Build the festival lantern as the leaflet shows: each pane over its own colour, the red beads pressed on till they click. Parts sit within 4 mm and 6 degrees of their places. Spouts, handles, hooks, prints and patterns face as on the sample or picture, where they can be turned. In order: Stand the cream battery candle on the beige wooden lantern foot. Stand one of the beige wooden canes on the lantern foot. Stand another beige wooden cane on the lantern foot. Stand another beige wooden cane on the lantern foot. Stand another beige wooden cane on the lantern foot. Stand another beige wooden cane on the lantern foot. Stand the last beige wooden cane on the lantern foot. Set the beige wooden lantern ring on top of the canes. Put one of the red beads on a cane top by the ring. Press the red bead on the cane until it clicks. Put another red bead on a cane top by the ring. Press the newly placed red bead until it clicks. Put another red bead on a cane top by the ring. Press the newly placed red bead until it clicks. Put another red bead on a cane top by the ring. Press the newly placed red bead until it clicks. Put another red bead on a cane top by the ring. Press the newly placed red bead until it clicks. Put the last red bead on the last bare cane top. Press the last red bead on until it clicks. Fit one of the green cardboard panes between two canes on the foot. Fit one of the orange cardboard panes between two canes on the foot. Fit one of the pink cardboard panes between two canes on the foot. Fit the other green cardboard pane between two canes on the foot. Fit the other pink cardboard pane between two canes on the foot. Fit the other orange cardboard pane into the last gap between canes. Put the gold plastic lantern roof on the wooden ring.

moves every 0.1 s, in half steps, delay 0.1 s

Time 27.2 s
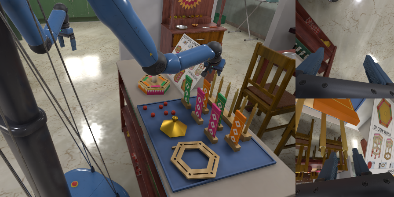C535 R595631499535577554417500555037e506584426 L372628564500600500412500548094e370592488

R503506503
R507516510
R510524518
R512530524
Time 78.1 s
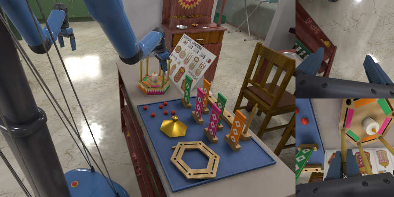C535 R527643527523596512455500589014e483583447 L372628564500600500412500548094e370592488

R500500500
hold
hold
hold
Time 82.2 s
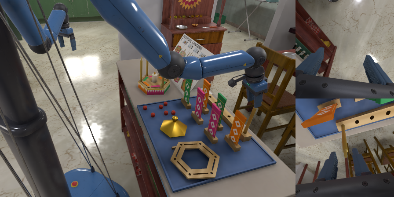C535 R618630428533594507480500598037e520578410 L372628564500600500412500548094e370592488

R507518502
R511528503
R516538503
R516540503
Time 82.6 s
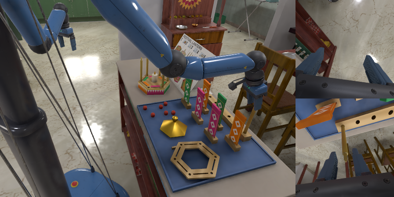C535 R620635428533594507480500598037e521577410 L372627564500600500412500548094e370592488

R514538504
R511530503
R507522502
hold
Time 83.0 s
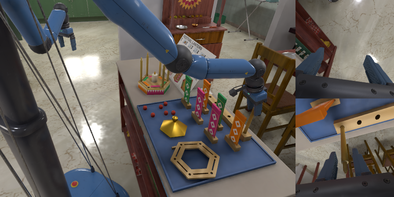C535 R623643429533594507480500598037e526573411 L372627564500600500412500548094e370592488

R500502500
hold
R499498498500500500463
hold
R500500500
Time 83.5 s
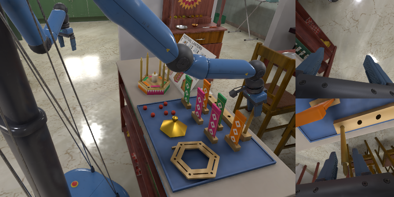C535 R623643429533594507480500598036e527572411 L372627564500600500412500548094e370592488

hold
hold
hold
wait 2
R500484500
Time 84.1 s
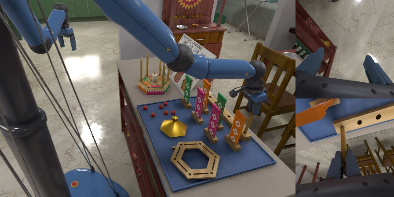C535 R623644429533594507480500598014e527572411 L372627564500600500412500548094e370592488

R500466500
R494444500
R484428501500502500500
R460432507500506500500
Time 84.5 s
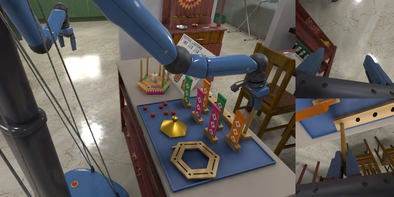C535 R623634429534594507480500598014e525574411 L373627564500600500412500548094e370592488

R431448514500510500500
R411460516500512500500
R401464517500512500500
R397466520500512500500
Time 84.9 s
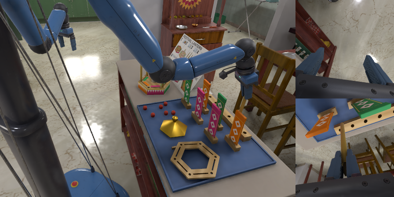C535 R607623432535594504488500599014e513584411 L372627564500600500412500548094e370592488

R398468522501512502500
R400474528501510502500
R400478536500508500500
R401484545
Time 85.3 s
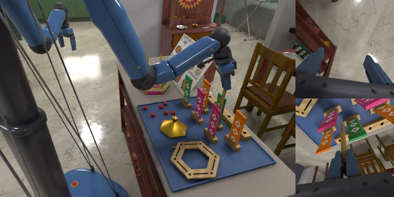C535 R585616438535594502495500600014e497592411 L372627564500600500412500548094e370592488

R403488550499502503500
R407492557
R411498562501498502500
R412502566501496502500
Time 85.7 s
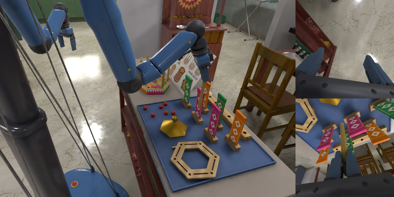C535 R564613449535594501497500600014e485596412 L372627564500600500412500548094e370592488

R414504572501494504500
R416506573501494502500
R419508574501492502500
R421510576501492502500
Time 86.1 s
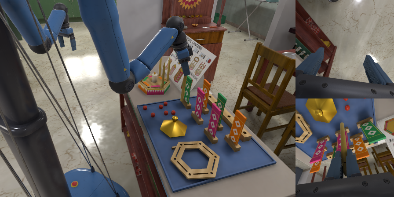C535 R545614465534594502492500600014e477597413 L372627564500600500412500548094e370592488

R423510580501494502500
R428512584501494502500
R433514587501494502500
R438516589501494502500
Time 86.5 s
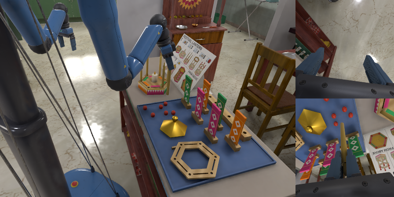C535 R529617482533594504488500599014e474597417 L372627564500600500412500548094e370592488

R442518592500494500500
R447520595502494499500
R451520596
R453520595502496499500
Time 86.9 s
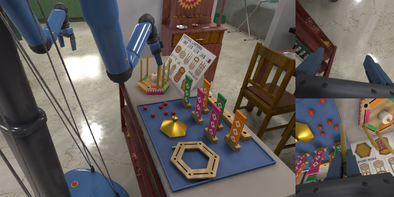C535 R516621503533594505484500599014e473595427 L372627564500600500412500548094e370592488

R453522595500494500500
R459528582
R469534567503496501500
R483536539
